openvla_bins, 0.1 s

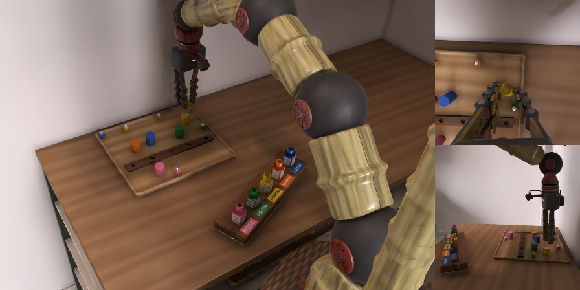R -93 -142 1381, -7 74 67, 79 -37 48, 25. Base. Camera 878, 4 -76 -65

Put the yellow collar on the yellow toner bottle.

140 138 113 128 128 128 40 128 128 128
